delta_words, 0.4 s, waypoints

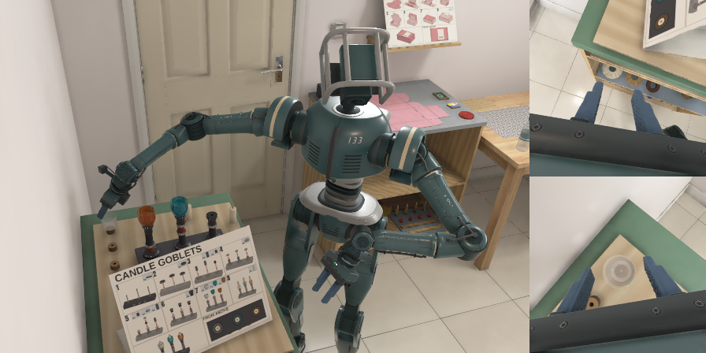R -519 1150 1471, -47 86 17, 32 -1 95, 71. L 201 1146 1088, -50 83 -24, -44 0 90, 42. Base. Camera 2115, 2 56 83, 100 -3 0

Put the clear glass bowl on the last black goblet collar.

R left 2 down 54 near 1 tipaway 0 B500500500
